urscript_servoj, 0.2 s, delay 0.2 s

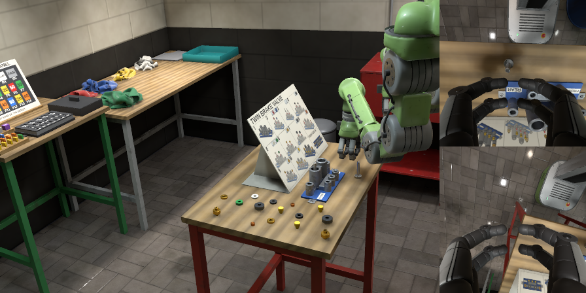R joints 58 -36 83 65 123 145 -42, 266 -491 127, 0 0 -100, -29 96 0, 16, tips 19 -16 131, 18 16 131, -18 16 131, -18 -17 131. L joints -56 3 39 69 122 145 89, 330 -173 83, 0 1 -100, -1 100 1, 15, tips 18 15 131, 18 -15 130, -18 -15 130, -18 15 130. Torso joints 801. Base. Camera -116 1402 882, 49 -77 -41, -86 -50 -9
servoj([1.0089, -0.6277, 1.4400, 1.1309, 2.1382, 2.5282, -0.7345]) # right
rq_move(222) # right
set_thumb([0.019, -0.016, 0.131]) # right
set_index([0.018, 0.016, 0.131]) # right
set_middle([-0.018, 0.016, 0.131]) # right
set_ring([-0.018, -0.017, 0.131]) # right
servoj([-0.9800, 0.0544, 0.6757, 1.2092, 2.1283, 2.5272, 1.5511]) # left
rq_move(226) # left
set_thumb([0.018, 0.015, 0.131]) # left
set_index([0.018, -0.015, 0.130]) # left
set_middle([-0.018, -0.015, 0.130]) # left
set_ring([-0.018, 0.015, 0.130]) # left
set_torso([0.801])
set_base([0.000, 0.000, 0.0000])

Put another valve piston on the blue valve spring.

set_thumb([0.019, -0.016, 0.130]) # right
set_index([0.018, 0.016, 0.130]) # right
set_middle([-0.018, 0.017, 0.131]) # right
set_ring([-0.018, -0.017, 0.130]) # right
servoj([-1.0060, 0.0752, 0.6316, 1.2185, 2.1645, 2.4875, 1.6091]) # left
rq_move(225) # left
set_thumb([0.018, 0.016, 0.130]) # left
set_middle([-0.018, -0.016, 0.131]) # left
set_ring([-0.018, 0.016, 0.131]) # left
